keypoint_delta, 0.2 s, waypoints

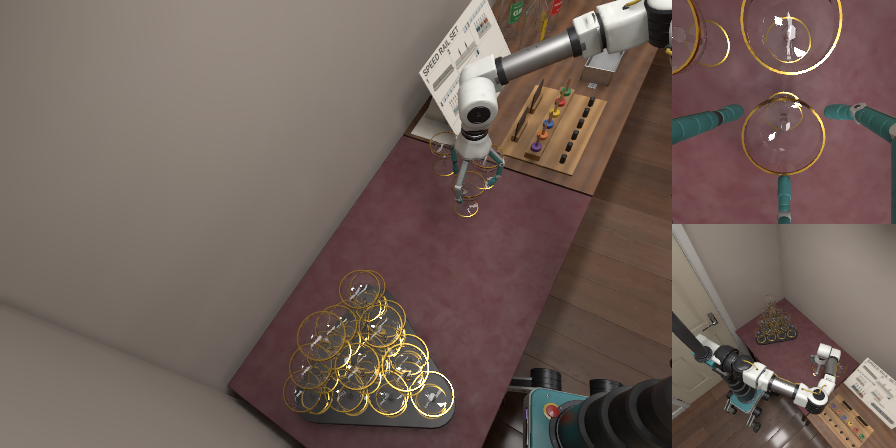R 170 954 683, 0 100 0, 46 0 -89, 98, tips 0 -56 199, 48 28 200, -48 28 200. Base. Camera 1069, -17 83 53, 98 20 0

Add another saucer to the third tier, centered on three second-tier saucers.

R499500500505501492495500505t500506500i495497500m505497500 B500500500
